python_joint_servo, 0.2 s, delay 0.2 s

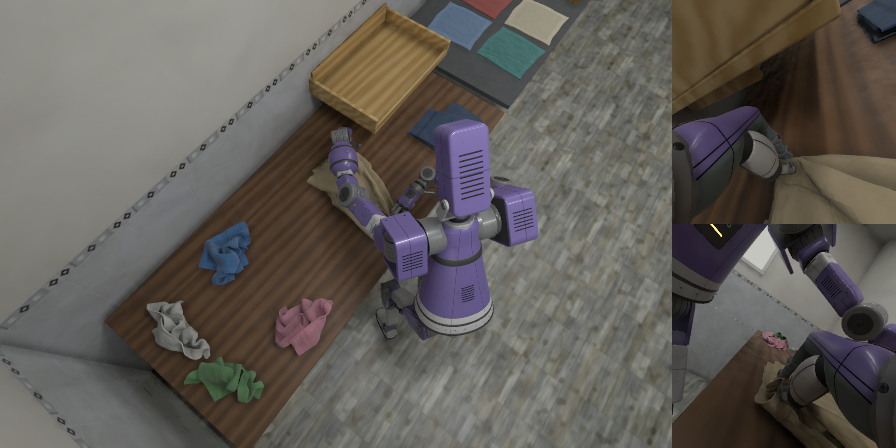R joints 64 33 -69 97 123 -63 -86, 288 54 32, -36 51 -79, -38 69 62, 0, tips 13 37 124, 22 50 126, 1 51 127, -12 47 122. L joints 85 14 -37 40 49 -55 -19, 713 150 27, 0 0 -100, -89 45 0, 0, tips 17 -38 125, 21 -51 126, 8 -50 127, -13 -47 122. Torso joints 422. Base. Camera -313 544 1583, 39 -14 -91, -29 -96 2
right.servo_j([1.120, 0.577, -1.213, 1.696, 2.145, -1.099, -1.506])
right.gripper.move(0.000)
right.move_thumb(0.013, 0.037, 0.124)
right.move_index(0.022, 0.050, 0.126)
right.move_middle(0.001, 0.051, 0.127)
right.move_ring(-0.012, 0.047, 0.122)
left.servo_j([1.486, 0.238, -0.639, 0.702, 0.856, -0.957, -0.338])
left.gripper.move(0.000)
left.move_thumb(0.017, -0.038, 0.125)
left.move_index(0.021, -0.051, 0.126)
left.move_middle(0.008, -0.050, 0.127)
left.move_ring(-0.013, -0.047, 0.122)
torso.move(0.422)
base.move(0.000, 0.000, 0.000)

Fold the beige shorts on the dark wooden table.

right.servo_j([1.135, 0.580, -1.236, 1.693, 2.160, -1.087, -1.517])
right.gripper.move(0.010)
right.move_thumb(0.016, 0.029, 0.123)
right.move_index(0.022, 0.065, 0.126)
right.move_middle(0.004, 0.068, 0.126)
right.move_ring(-0.013, 0.067, 0.123)
left.servo_j([1.485, 0.237, -0.639, 0.698, 0.856, -0.954, -0.340])
left.gripper.move(0.001)
left.move_thumb(0.016, -0.033, 0.123)
left.move_index(0.021, -0.059, 0.125)
left.move_middle(0.004, -0.062, 0.125)
left.move_ring(-0.013, -0.063, 0.123)
